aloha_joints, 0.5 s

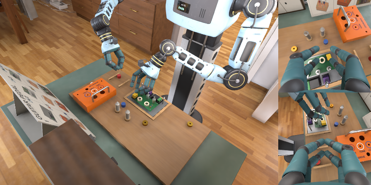R joints 21 66 -40 115 93 -56 38, 411 -171 132, 11 63 -76, 98 -18 -1, 0, tips 19 -6 130, 19 7 130, -19 6 131, -19 -7 130. L joints 17 15 -57 116 -4 -84 134, 434 -15 110, 59 -17 -79, -28 -96 0, 26, tips 19 21 131, 19 -21 131, -19 -22 131, -19 21 131. Torso joints 706. Base. Camera 875 367 665, -54 -46 -71, -68 73 5
[0.296, 0.257, -0.993, 2.016, -0.063, -1.469, 2.341, 0.23, 0.019, 0.021, 0.131, 0.019, -0.021, 0.131, -0.019, -0.022, 0.131, -0.019, 0.021, 0.131, 0.362, 1.159, -0.703, 2.014, 1.624, -0.981, 0.670, 0.00, 0.019, -0.006, 0.130, 0.019, 0.007, 0.130, -0.019, 0.006, 0.131, -0.019, -0.007, 0.130, 0.706, 0.000, 0.000, 0.000]

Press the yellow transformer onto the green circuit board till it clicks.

[0.402, 0.767, -0.936, 2.135, 0.807, -0.960, 1.518, 0.23, 0.019, 0.021, 0.131, 0.019, -0.020, 0.131, -0.019, -0.021, 0.132, -0.019, 0.021, 0.131, 0.410, 1.053, -0.756, 2.004, 1.511, -1.000, 0.761, 0.00, 0.019, -0.005, 0.129, 0.019, 0.004, 0.129, -0.019, 0.003, 0.129, -0.019, -0.003, 0.129, 0.706, 0.000, 0.000, 0.000]
